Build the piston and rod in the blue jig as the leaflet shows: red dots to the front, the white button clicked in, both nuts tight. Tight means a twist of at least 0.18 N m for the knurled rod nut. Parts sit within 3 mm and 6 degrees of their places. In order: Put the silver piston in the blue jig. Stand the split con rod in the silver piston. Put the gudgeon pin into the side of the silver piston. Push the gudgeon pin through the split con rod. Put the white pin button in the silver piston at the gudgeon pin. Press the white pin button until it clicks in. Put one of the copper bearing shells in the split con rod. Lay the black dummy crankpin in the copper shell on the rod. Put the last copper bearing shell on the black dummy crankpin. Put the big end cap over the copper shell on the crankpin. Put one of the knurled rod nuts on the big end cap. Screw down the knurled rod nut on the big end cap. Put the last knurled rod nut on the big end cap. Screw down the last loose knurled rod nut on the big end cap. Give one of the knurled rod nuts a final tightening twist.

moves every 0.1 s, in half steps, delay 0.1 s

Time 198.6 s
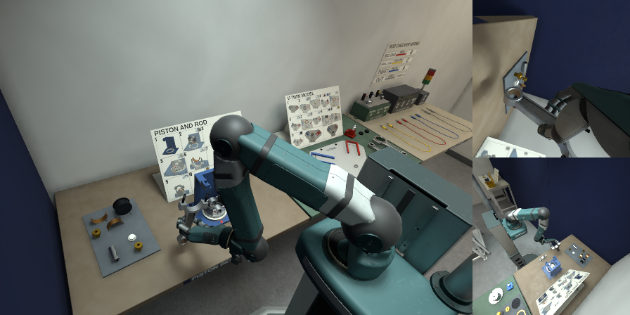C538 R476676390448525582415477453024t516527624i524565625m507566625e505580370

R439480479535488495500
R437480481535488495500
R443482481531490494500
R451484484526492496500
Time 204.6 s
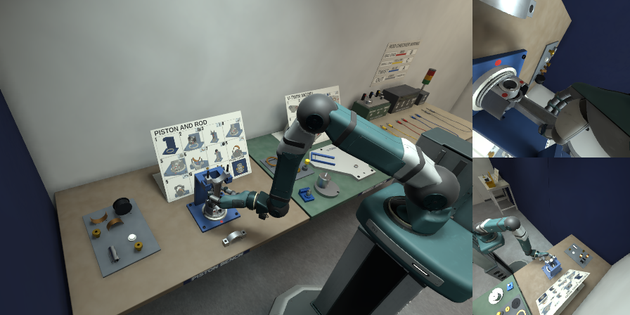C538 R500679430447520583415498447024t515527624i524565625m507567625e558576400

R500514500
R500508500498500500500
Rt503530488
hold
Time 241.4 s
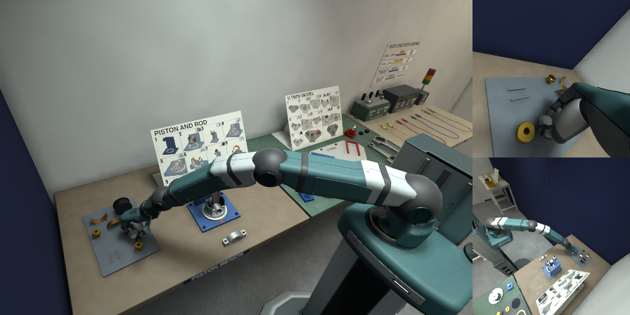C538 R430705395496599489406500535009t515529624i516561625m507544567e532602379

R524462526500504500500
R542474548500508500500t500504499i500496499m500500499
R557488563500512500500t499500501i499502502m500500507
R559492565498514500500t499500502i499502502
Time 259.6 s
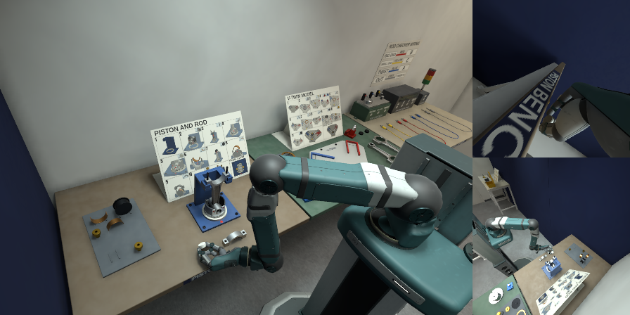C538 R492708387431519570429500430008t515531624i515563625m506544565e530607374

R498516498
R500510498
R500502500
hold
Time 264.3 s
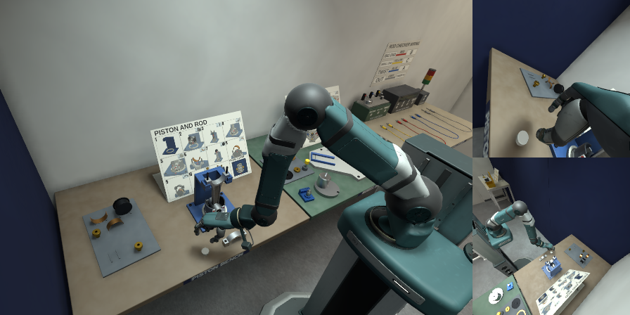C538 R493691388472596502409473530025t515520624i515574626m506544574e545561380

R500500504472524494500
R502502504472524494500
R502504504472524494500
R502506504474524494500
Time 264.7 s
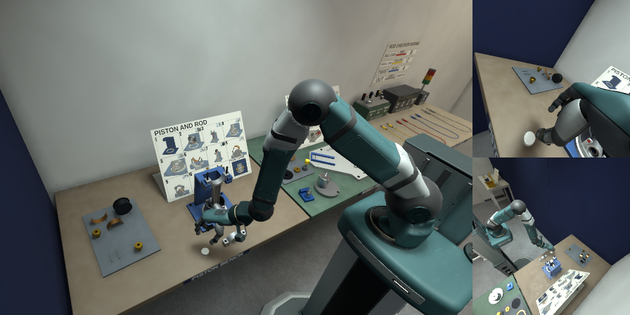C538 R493692388475596486415485550025t515520624i515574626m506544574e546559380

R502514504474524494500
R502522504478522494500
R500536502486514495500
R500544500
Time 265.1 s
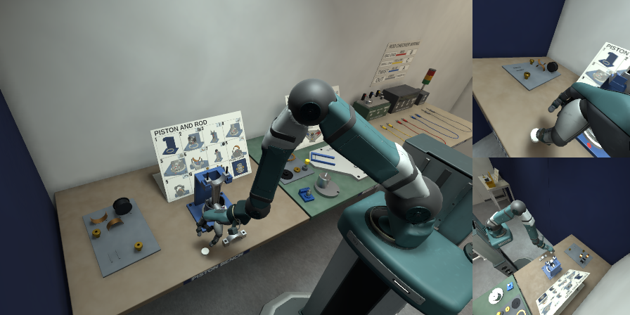C538 R494695388476593474424498565025t515520624i515574626m506544574e544562382

R500532500
hold
hold
hold
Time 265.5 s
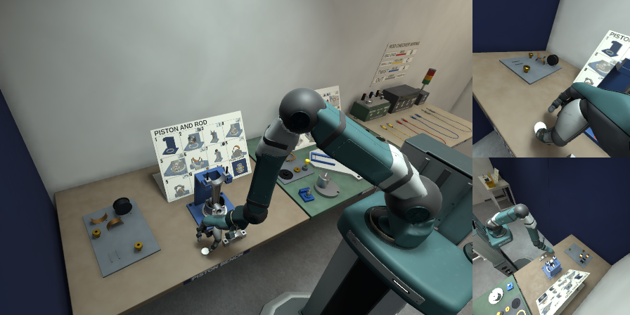C538 R494701388476593473425500566025t515520624i515574626m506544574e542566382

R504508498496506504500
R506516496491510507500
R504526494491510509500
R502530494493508507500
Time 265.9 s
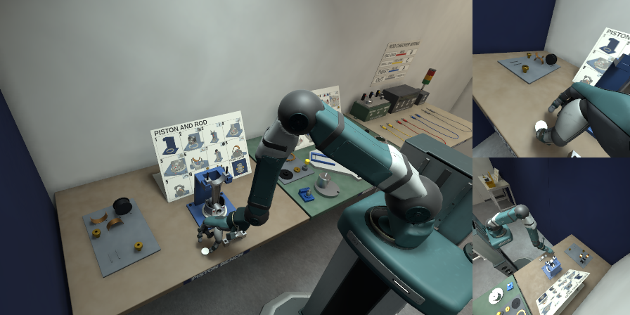C538 R494703387472591471428500569025t515520624i515574626m506544574e540570383

R500530494496504504500
R498524496
R498514498
hold
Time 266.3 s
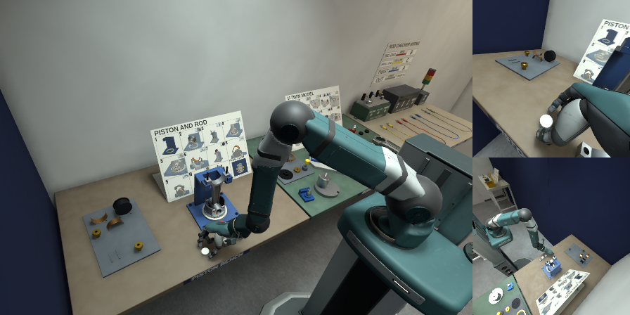C538 R494708386469590470430500571025t515520624i515574626m506544574e538575383

hold
hold
Rt500505500i500495500
hold
Ri500495500
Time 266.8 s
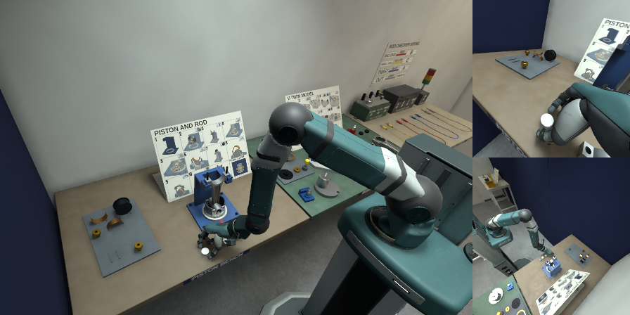C538 R494709386469590470430500571020t515523624i515571626m506544574e538575383

Rt500504500i500495500
Ri500495500
Rt500504500i500494500
Rt500504500i500494500
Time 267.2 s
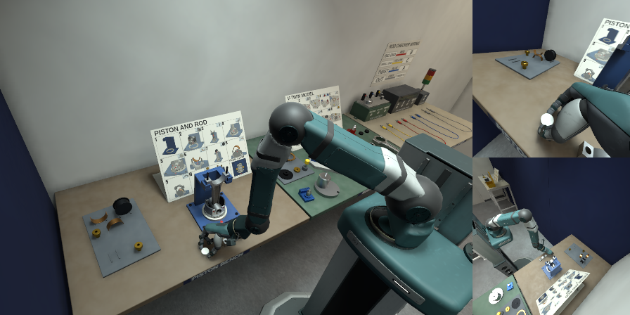C538 R494709386469590470430499571014t515526624i515566626m506544574e538575383

Rt500503499i500496499
Rt501510497i502489496m500500497
Rt501518495i503483494
Rt502520494i503482493m500500497
Ri502482494m500500497
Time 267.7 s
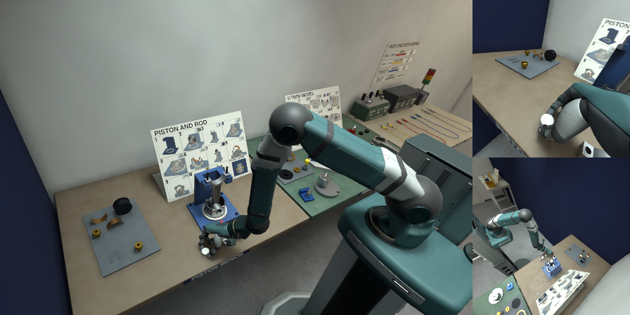C538 R494709386469590470430500571011t515528624i516563625m506544572e538575383

Rm500500497
Rm500500497
Rm500500497
hold
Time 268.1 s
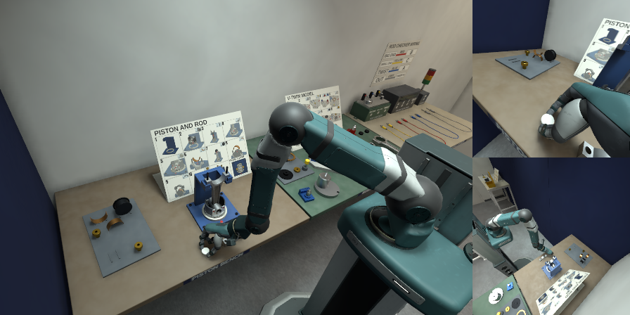C538 R494709386469590470430500571011t515528624i515564625m507544567e538575383

Rm500500497
R500492500
R500476500m500500497
R504462502502498500500
R509454509510492499500
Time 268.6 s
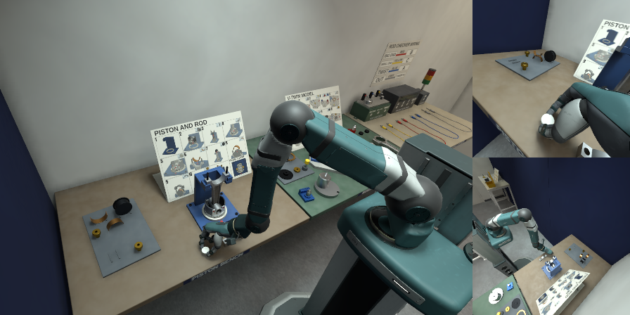C538 R494705386469590470430499571011t515528624i515564625m507544564e540571382

R515458513518486497500
R519472518524480496500
R519484518527478494500
R517488517529476494500
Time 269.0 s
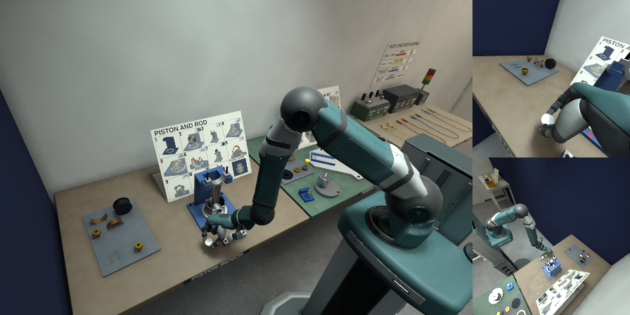C538 R497698390473594479422491562011t516528624i515564625m507544563e544564384

R517490517528476496500
R515492515528476496500
R513494515528476496500
R513496515528478496500
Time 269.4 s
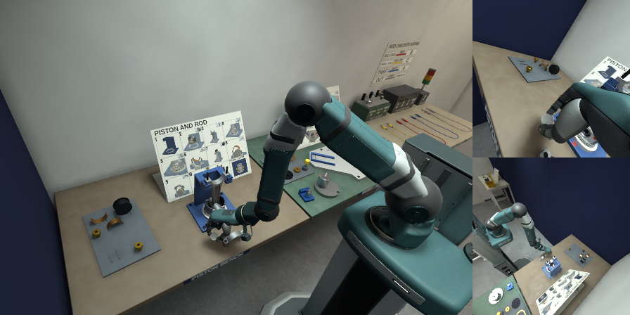C538 R501696394479598496412483544011t516528624i515564625m507544563e545562385

R513498513529478494500
R511500513529476494500
R509500511528478496500
R509500511528478496500
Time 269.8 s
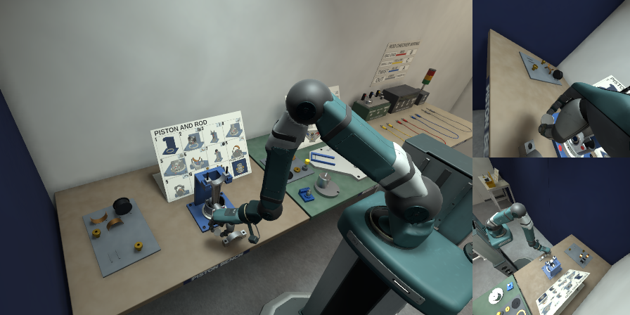C538 R503696397481597513405479524011t516528624i515564625m507544563e546562386

R509502511529478494500
R509502509529478494500
R509502509530478496500
R509502509530478496500
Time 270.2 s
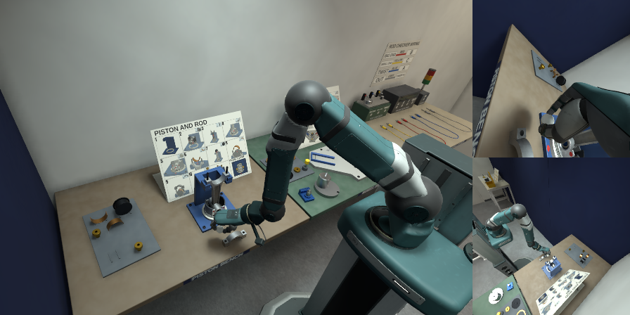C538 R505696400481593530402479504011t516528624i515564625m507544563e545564387

R507504509530478496500t500519494m500501499
R507506509530480496500
R509506509530480496500
R509506509530480496500
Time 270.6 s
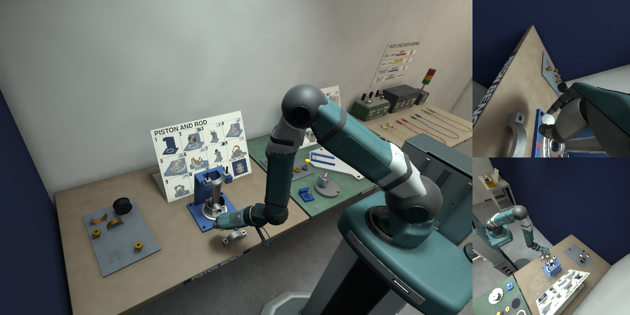C538 R507697403477585547403483484011t514528624i515564625m507545562e543567387

R509508509531480494500
R507508509531480494500
R507510509530480496500
R509510509532482497500
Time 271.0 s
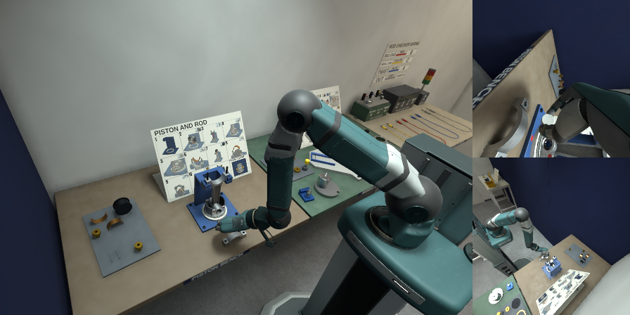C538 R508698405472574561406492466011t514528624i515564625m507545562e542571388

R509510509532482497500t503518494
R509512509532482497500
R509512511532484497500
R509512513532484497500
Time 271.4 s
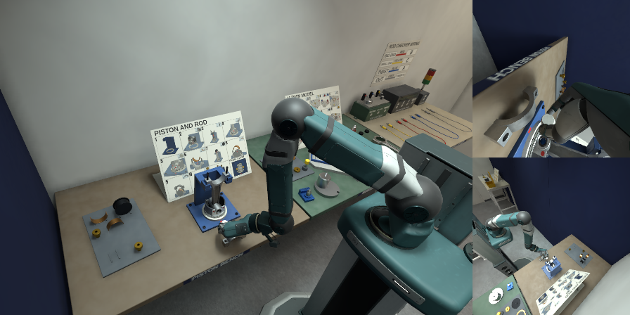C538 R510700407464559573412504453011t515528624i515564625m507545562e539578390

R505512518531486494500
R500512524527490492500
R491506531521494492500
R483502535515496489500
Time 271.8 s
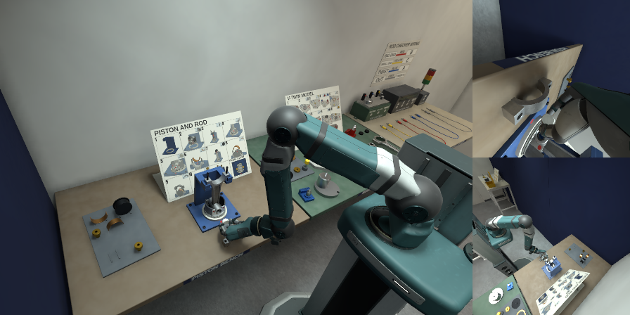C538 R510701412460544580417518448011t515529624i515564625m507545562e539582392

R482500529507500491500
R491500515
hold
R500498500500500500500
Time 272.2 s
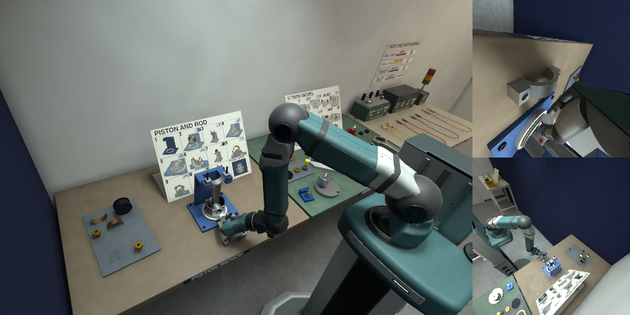C538 R508702417461542582418525448011t515529624i515564625m507545562e540581394

hold
R498500504502498496500
R493500509505496488500
R491500513505496484500
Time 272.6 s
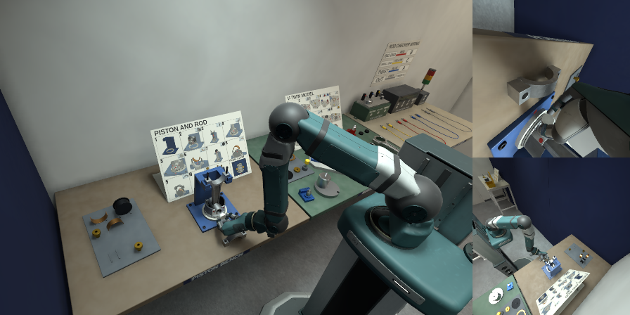C538 R507701417461542582419527448011t515529624i515564625m507545562e540579394

R491500515503496486500
R491500515503498490500
R491498515502500494500
R493500513500500496500
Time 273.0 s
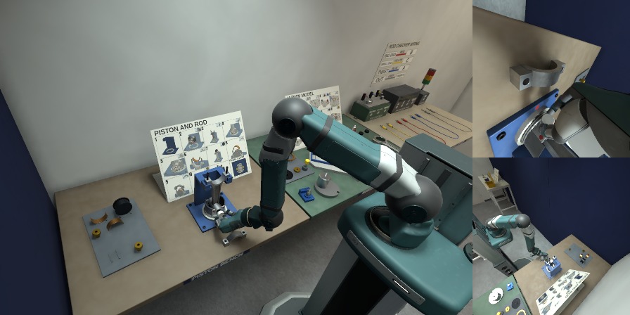C538 R505702420463543582423536447011t515529624i515564625m507545562e542577395

R493500511500500496500
R495500508
hold
Rt500518495i503481493
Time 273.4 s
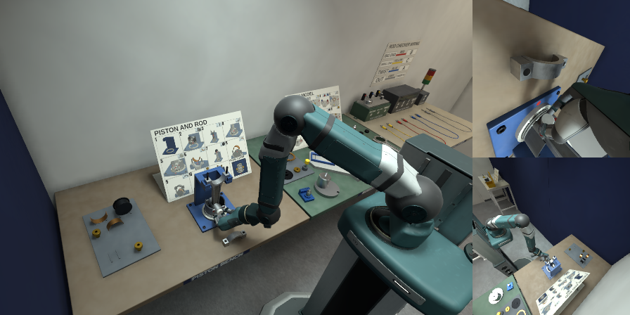C538 R505701422464543583424538447011t516529624i515564625m507545562e542576395

hold
hold
hold
Rt500509498i502490497
Rt500499500i500499500
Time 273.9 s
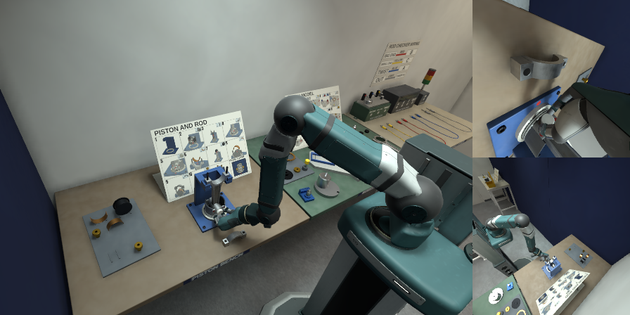C538 R505701422464543583424538447011t516528624i515564625m507545562e542576395

Rt500498500i500502500
Rt500496500i500504500
Rt499494500i500506500m500500502
Rt498493500i500507500m500499506
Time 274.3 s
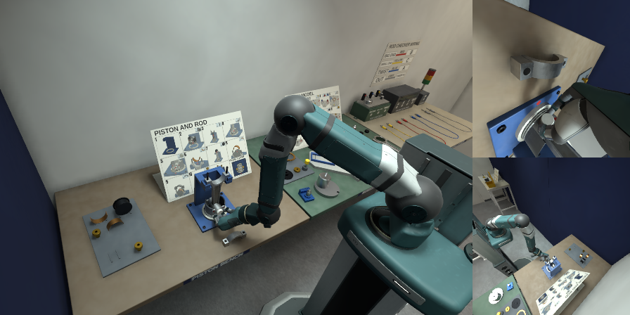C538 R505701422464543583424538447014t517527623i515566625m507545563e542576395

Rt497492501i500507501
Rt497492502i500508501m500499504
Rt496491502i500508501
Rt496491502m500500502
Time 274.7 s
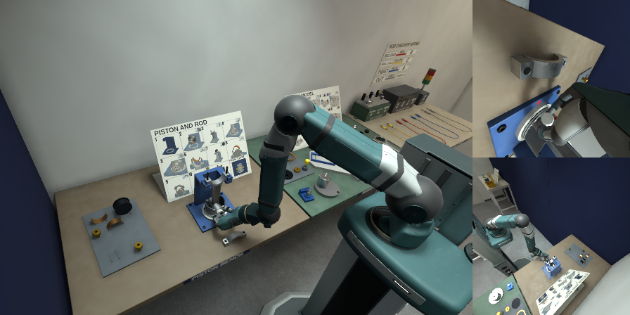C538 R505701422464543583424537448016t517525624i515569625m507544569e542576395

Rt495490501i500508501m500500502
Rt495489501i501508501m499500502
R500502494t494489501m499500502
R510502479498498502500t494489501i501508502m500500502
R520502474493504509500t496493501i500503501m500500502
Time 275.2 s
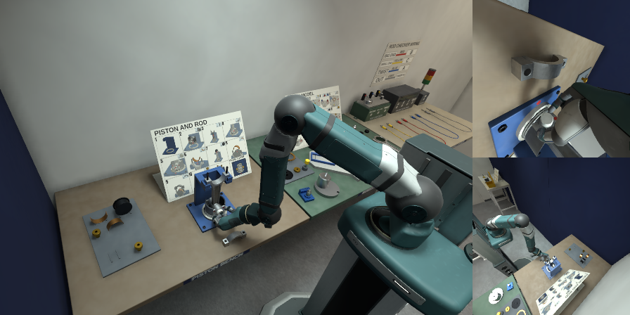C538 R506701421464544582423537447029t513516625i516577626m506544572e542576395

R532496482491510517500t502504500i500496500m500500503
R533492495490514521500t503507499i499494499m500500502
R528492502490514521500t503507499
R518496501493510515500
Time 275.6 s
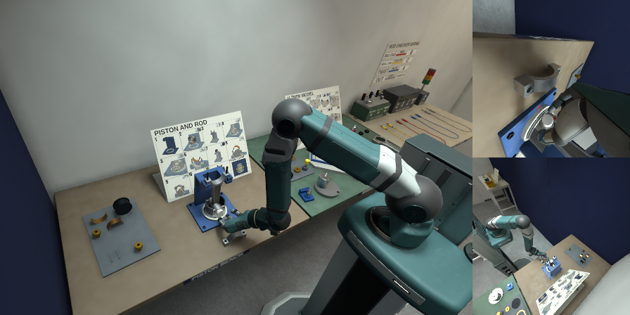C538 R512700419465545582415522452023t514520624i515572625m506543574e541579396

Ri500499500
hold
R500498502
hold
R500500506
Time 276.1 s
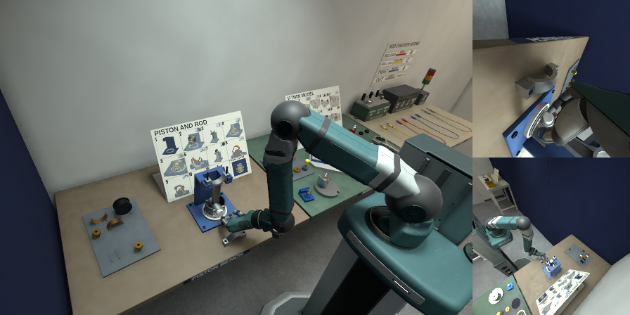C538 R513700419465545582413518454021t515522624i515572625m506543574e541580397

R495500514500502500500
R492500519500504500500
R493500517
R493500513500502500500
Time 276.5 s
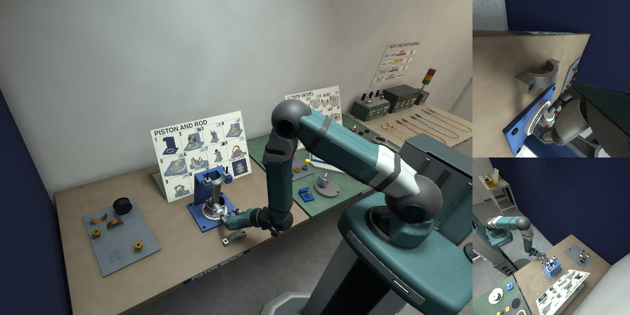C538 R512700422467545583413518455021t515522624i515572625m506543574e542580398

R493500511
R493500509
hold
R495502510
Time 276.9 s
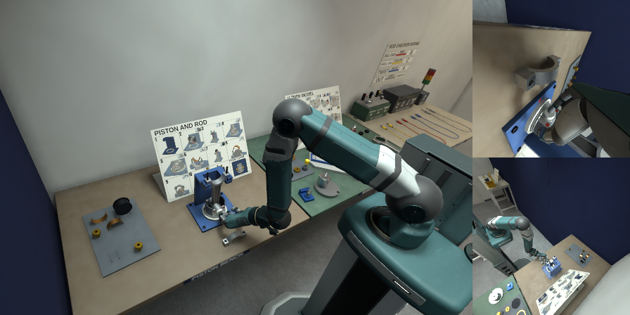C538 R511700422467545583412519455020t515522624i515571625m506543574e542579398

R497502510500502500500
hold
R500500506i499502500
R506500498500500500500
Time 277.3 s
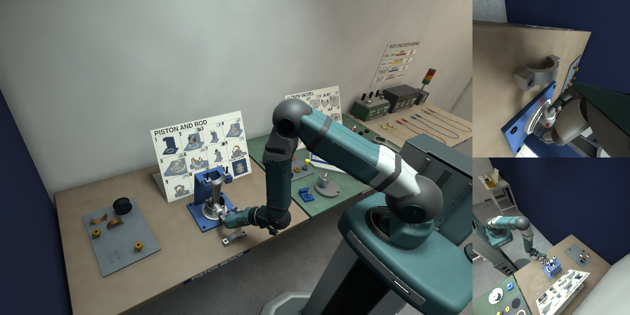C538 R511700422467545583412519455020t515522624i515570625m506543574e542579398

R513502489500498500500
R518502477
R516500477500496500500i500499500
hold
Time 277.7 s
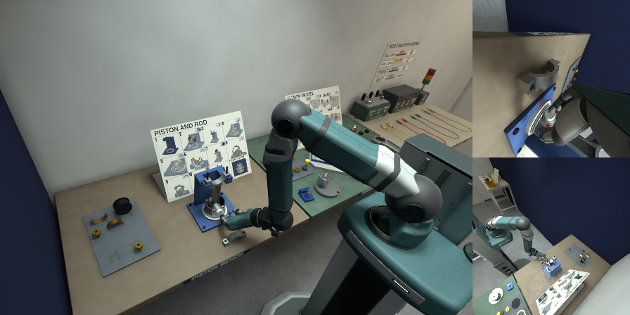C538 R514700419466545582413518454021t515522624i515572625m506544574e541580397

hold
R502500502
hold
R500500500500500500500
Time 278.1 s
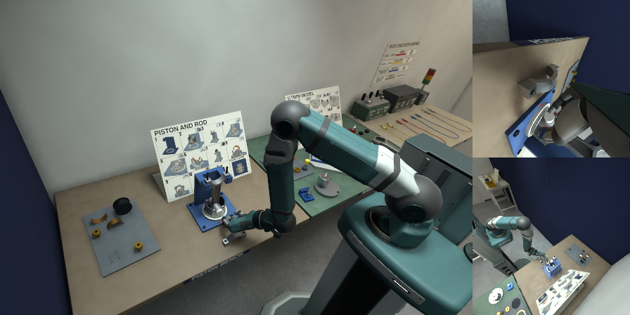C538 R514700418466545582413519454021t515522624i515571625m506544574e541580397

R500500500
Rt500497501i500505501
Rt500486502i500516502
Rt500475501i500525501
Rt500472498i500524498
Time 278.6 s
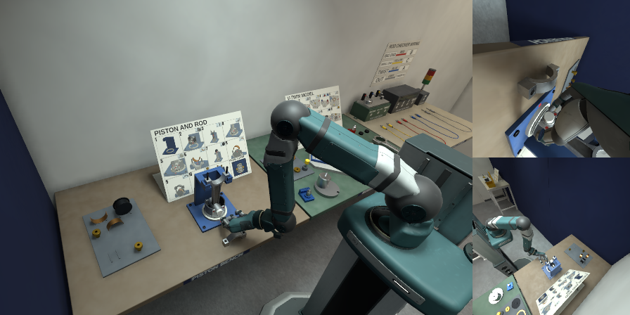C538 R514700418466545582413519454043t515508626i515588627m506544574e541580397

Rt501480496i501517496
Rt500490497
hold
hold
